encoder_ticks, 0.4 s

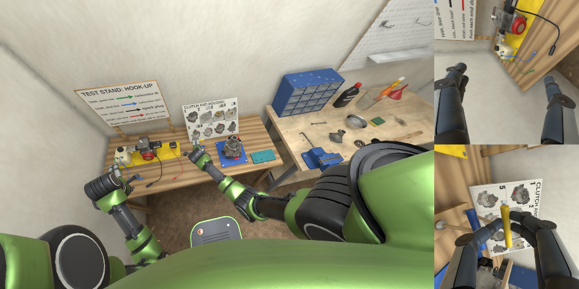R joints -32 11 75 -18 -61 37, 646 15 1020, 94 0 -34, 34 0 94, 7, tips 0 -13 144, 12 11 145, -12 12 146. L joints 26 -15 134 0 -109 0, 425 386 1147, 69 33 -65, -58 -28 -76, 126, tips 0 75 145, 12 -74 147, -12 -74 147. Torso joints 842. Base. Head -12 58. Camera 100 -13 1834, 52 -11 -85, -21 -98 0
1684,2170,2906,1844,1353,2471,7,0,-13,144,12,11,145,-12,12,146,2339,1875,3576,2049,804,2049,126,0,75,145,12,-74,147,-12,-74,147,842,0,0,2048,1912,2709

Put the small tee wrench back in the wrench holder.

1730,2282,2834,1947,1204,2379,0,0,10,132,12,-9,135,-12,-9,137,2339,1875,3577,2049,804,2049,126,0,75,145,12,-74,147,-12,-74,147,842,0,0,2048,1912,2709
